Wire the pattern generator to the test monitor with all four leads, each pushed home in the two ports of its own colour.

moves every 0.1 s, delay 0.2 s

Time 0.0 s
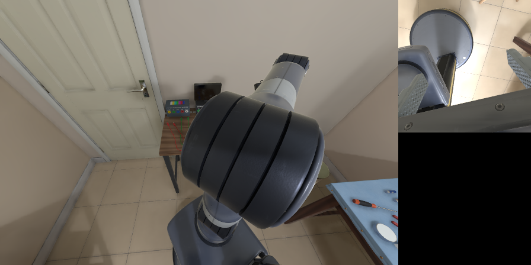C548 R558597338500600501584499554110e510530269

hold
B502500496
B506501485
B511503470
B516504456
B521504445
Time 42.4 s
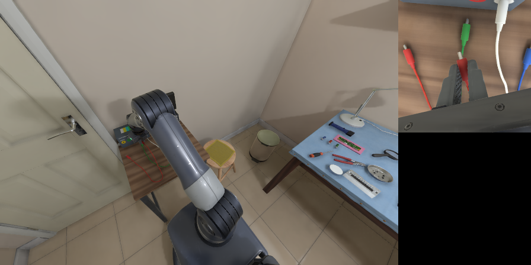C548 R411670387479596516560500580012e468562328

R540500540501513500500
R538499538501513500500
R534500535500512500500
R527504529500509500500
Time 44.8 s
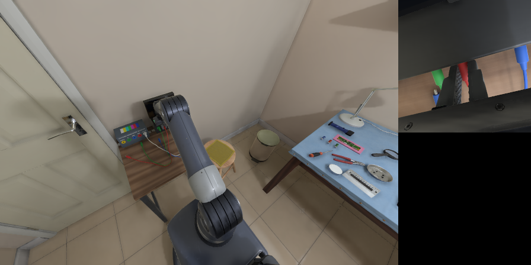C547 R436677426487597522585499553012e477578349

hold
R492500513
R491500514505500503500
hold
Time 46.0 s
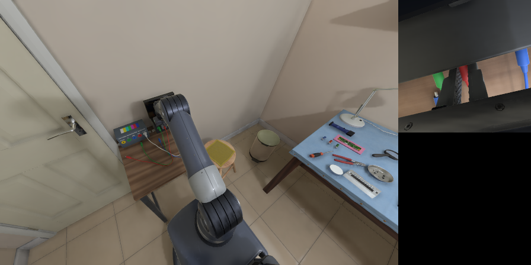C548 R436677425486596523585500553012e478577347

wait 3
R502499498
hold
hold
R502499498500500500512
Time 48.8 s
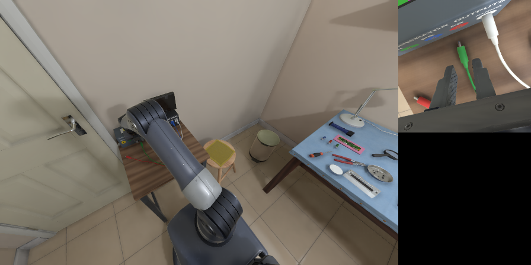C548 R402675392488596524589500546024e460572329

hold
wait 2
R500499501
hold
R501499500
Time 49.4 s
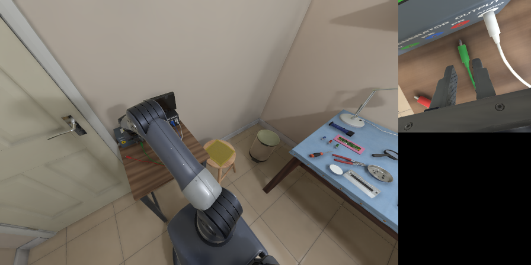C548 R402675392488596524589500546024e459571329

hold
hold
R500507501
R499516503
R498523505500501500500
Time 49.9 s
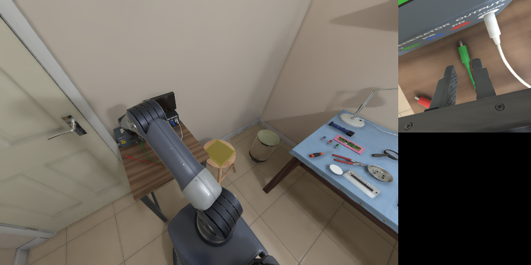C548 R401675392488596524589500546024e459572329

R497524506
R498520504
R500512503
R501505501
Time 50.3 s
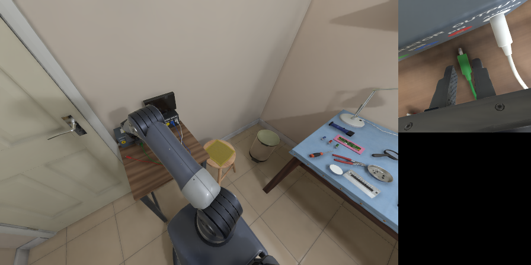C548 R400686394488597523589500545024e457579332

hold
hold
R501499500500500500476
hold
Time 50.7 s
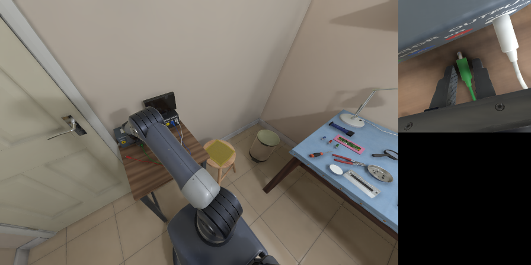C548 R400688395488596524589500545024e456581333

hold
hold
hold
hold
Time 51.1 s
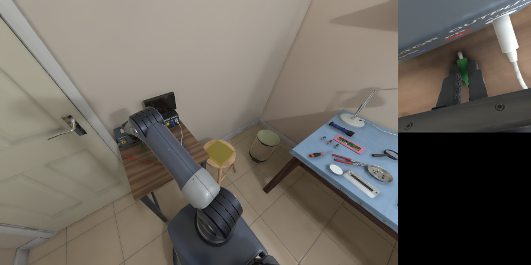C548 R400688395488596524589500545012e456582333

R499489498
R496479496
R491474491500498500500
R486476486500496500500
R482482482500495500500
R482490481500495500500
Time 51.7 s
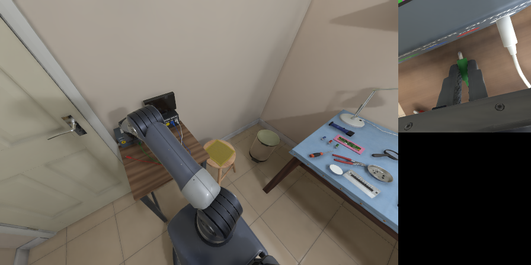C548 R398681393488596523589500546012e456578331

R484497489500496500500
R488500498
R495501502
R500499501500499501500
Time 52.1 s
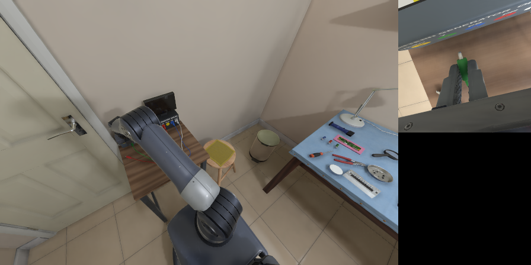C548 R389676387487596523585499552012e453576327

R501498500
hold
hold
R498499504
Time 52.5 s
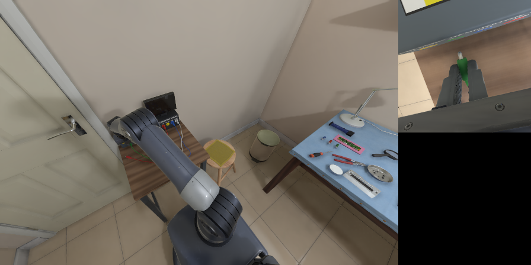C548 R388676387486596522585500553012e453578327

R495499509
R495500509501501500500
R496499508
R496498507501500501500
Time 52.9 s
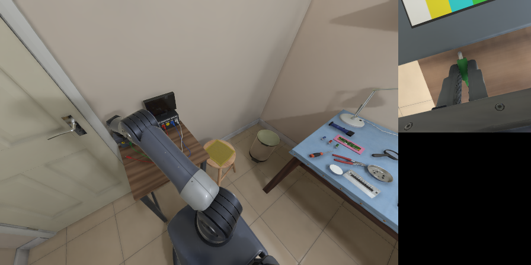C548 R386677390486596522585500553012e452580328

R496499508
R495499509502500502500
R493499511503500502500
R492499514
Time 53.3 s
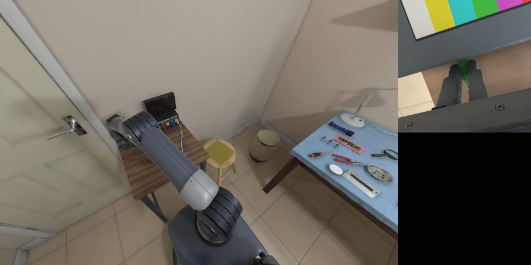C548 R385677392486596522585500553012e451583329

R490499516503499503500
hold
hold
R494499509
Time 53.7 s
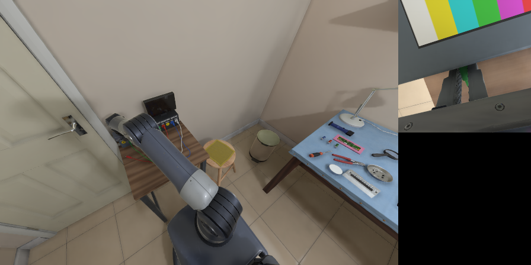C547 R384677394487597522585499553012e450586331

R496499506503500503500
R499499503502500502500
R501499500501500501500
R501499500
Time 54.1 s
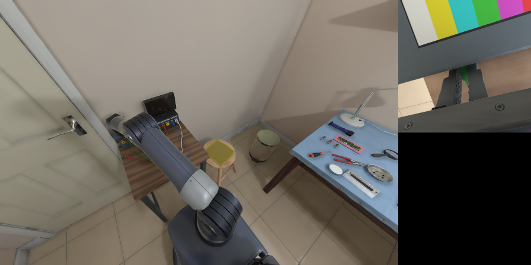C547 R384677393486597522585500553012e450585330

R501499500
hold
hold
R501499500500501500512
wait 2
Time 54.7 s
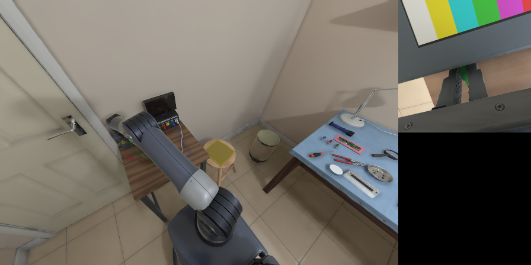C548 R384677392486596523584500554012e451584329

hold
R502494498
R503485496
R504481494500497500500
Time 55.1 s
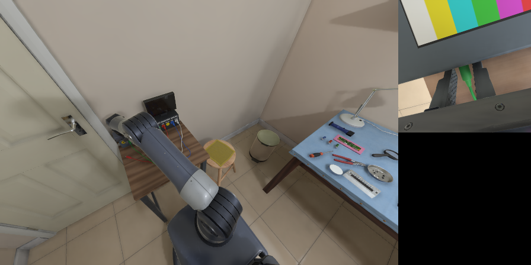C548 R384677392486596523585500553024e451584329

R504485492500493500500
R504492489500489500500
R504497487500486501500
R503499486500484501500
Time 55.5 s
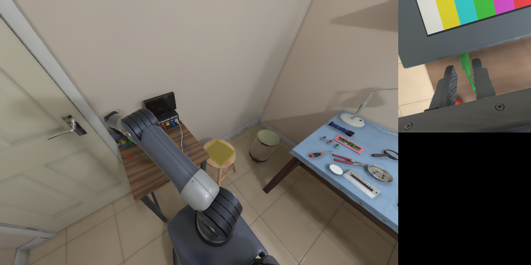C548 R385671391486596522583499556024e453578327

R504499486500483500500
R504499485500482500500
R504499485499482500500
R504499485499483500500
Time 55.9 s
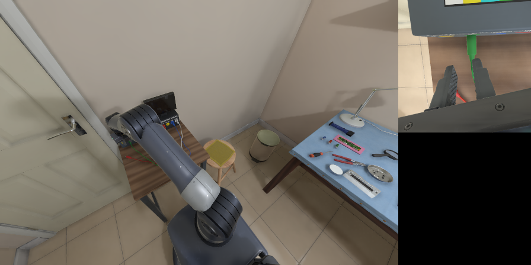C548 R386670384480596518567500575024e455573325

R504499485500483500500
R505500483500483500500
R506504480499485500500
R506508479499490500500
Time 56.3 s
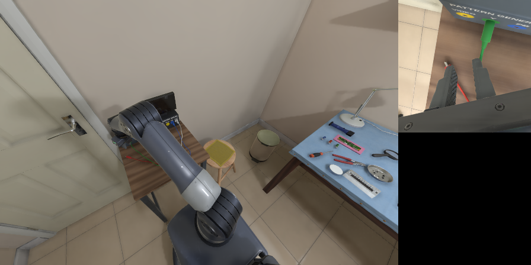C548 R388670378476596512544500590024e457569324

R505511481500495500500
R504509486
R503504493
hold
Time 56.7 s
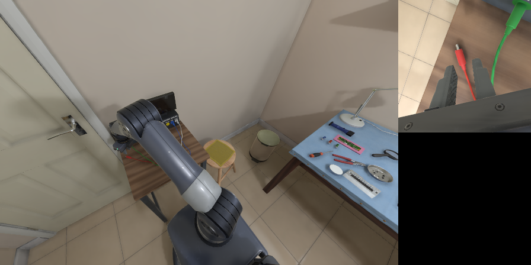C548 R389674369475596508529500596024e457567322

hold
hold
R499507501
R496517501
R494523502
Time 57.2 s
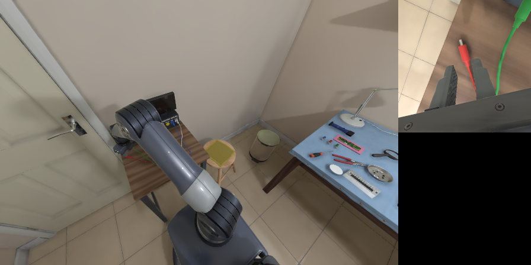C548 R390675368475596508529500596024e457567321

R494524502500501501500
R496519502
R498513500
R499506500
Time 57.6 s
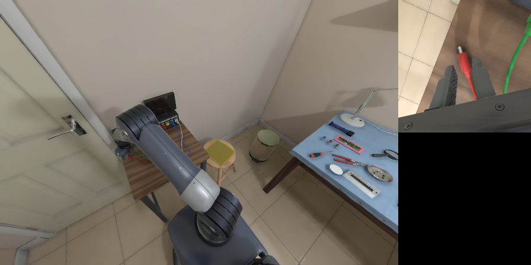C548 R388683368475596508529500596024e454573324

hold
hold
R502498500500500500477
hold
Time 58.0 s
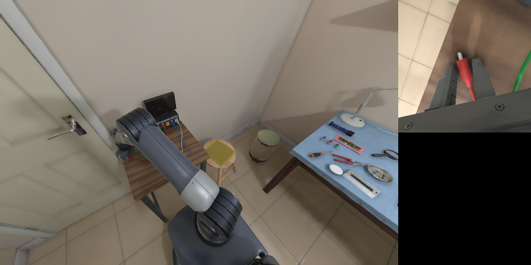C548 R386688369474596508530500595024e452576324

hold
hold
hold
hold
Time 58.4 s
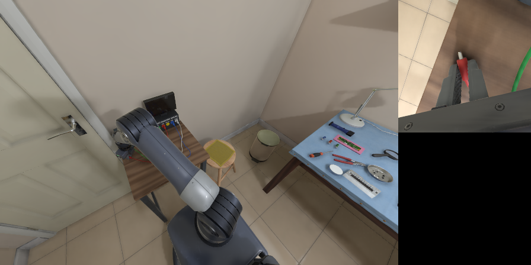C548 R386688369474596508530500595012e452576324

R502489500
R503477501
R504466502
R506462504500502500500
R509468509500506500500
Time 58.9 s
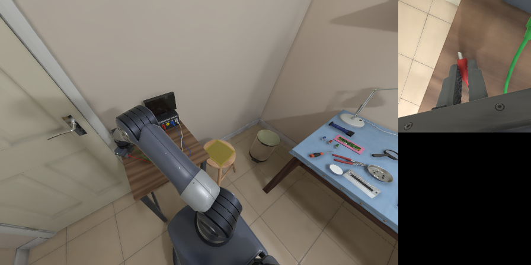C548 R387682369474596508530500595012e454573324

R511480514500510500500
R512490518500514500500
R514496521500516500500
R514499521500517500500
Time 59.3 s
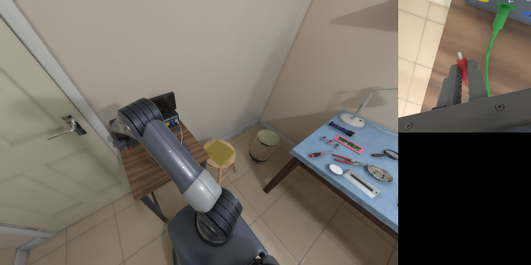C548 R390670374475596511541500591012e459566322

R515499521501517500500
R515499521501517500500
R515499521500517500500
R514499521500517500500
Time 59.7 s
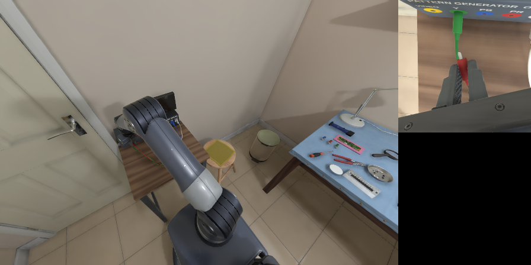C548 R396670383479596517563500578012e461566325

R514500520500516500500
R511503518501514500500
R508508516501511500500
R503514511500506500500
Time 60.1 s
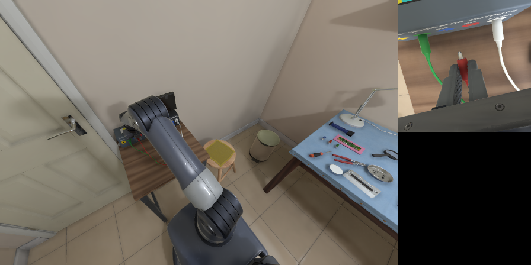C548 R402670392484596521580500560012e462568328

R500516507
R499510503
hold
hold
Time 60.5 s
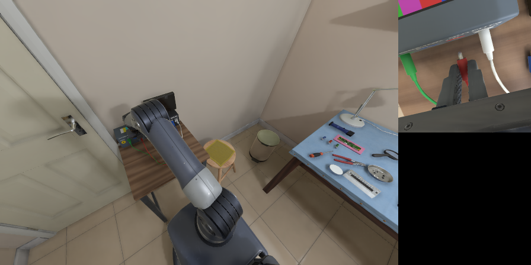C548 R403676397486596522584500554012e461573332

hold
R499499504
R496500508
R495500509501501501500
R496499507
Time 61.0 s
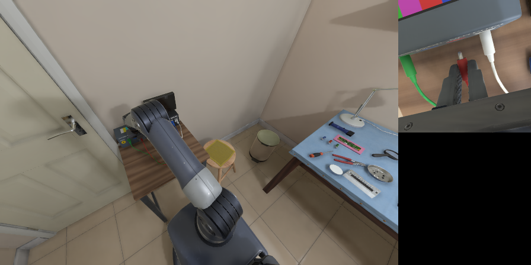C548 R402676398485596523584500554012e460574332

R497498506
R496499507501500501500
R495499509
R494499511
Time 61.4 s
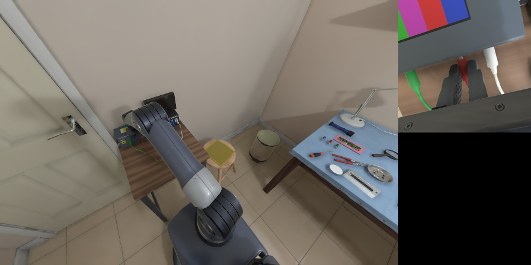C548 R400677401485596523585500553012e459578334

R492499513503500502500
R491499514
R493499512
hold
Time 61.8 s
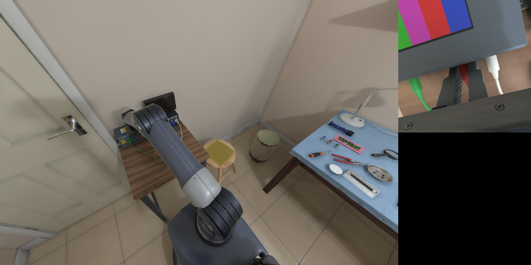C547 R399677403486596523585500553012e458580336

hold
R495499508503500503500
R497499505502500502500
R499499502501500501500
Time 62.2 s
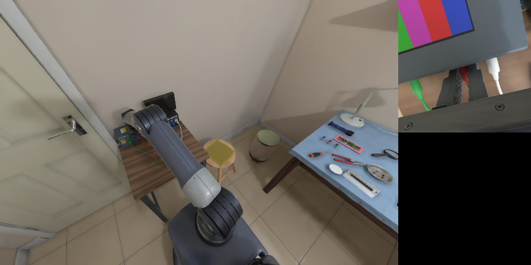C547 R399677403486596522585500553012e458581336

R501499500
R502499499
hold
hold
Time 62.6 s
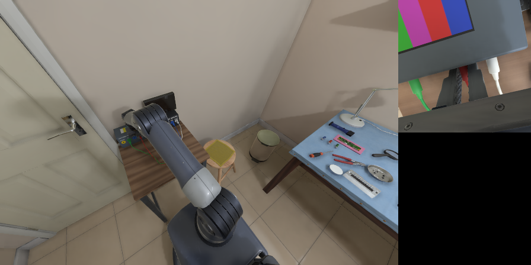C548 R399677402485596523584500554012e459579335

hold
hold
R501499499500500500513
hold
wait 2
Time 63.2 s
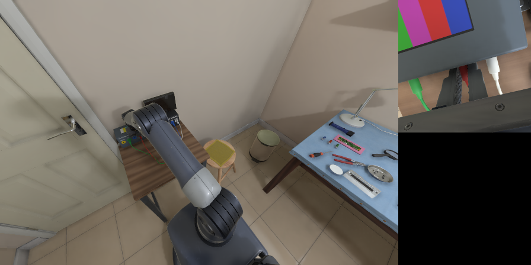C548 R400677402485596523584500554012e459579334

R502494499
R504486497
R510482496500501500500
R517485497500502500500
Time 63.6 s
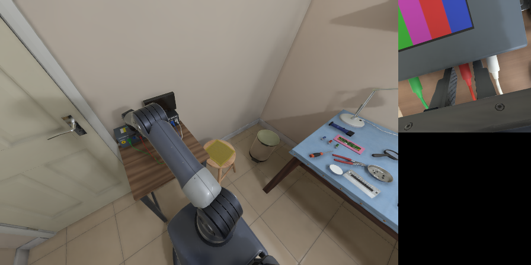C548 R400676402485596523584500554025e459578334

R529492498500503500500
R541496499500504500500
R548500500500504500500
R550505501500504500500
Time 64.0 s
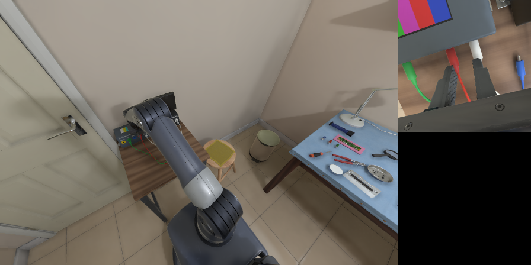C548 R407670401486596523586500551025e464570332

R543509500
R531510499
R518508499499501500500
hold
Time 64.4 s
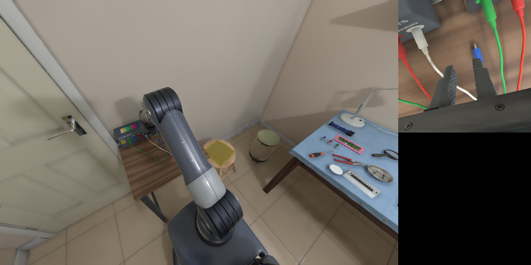C548 R427672401487596524588500547025e473563333

hold
R501499500
hold
R500504501
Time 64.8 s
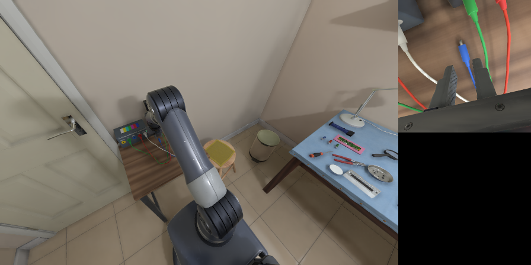C548 R431675401487596524589501546025e475563334

R498512503501499500500
R497520505
R497525506
R498523506500499499500
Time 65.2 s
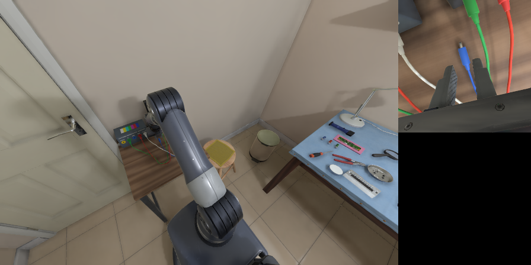C548 R431677401487596524589500546025e474564335

R499517504
R499509501
R500503500
hold
